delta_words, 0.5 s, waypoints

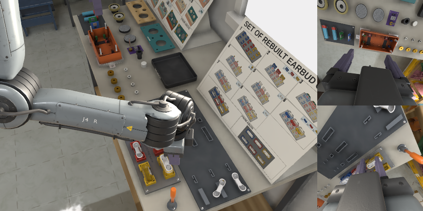R 44 717 445, 5 100 5, -12 5 -99, 29. L -242 606 1039, 0 100 0, 36 0 -93, 94. Base. Camera 1552, 0 75 66, 100 0 0

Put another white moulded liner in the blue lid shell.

R right 85 near 30 tipnear 1 ccw 41 tipright 4 L right 0
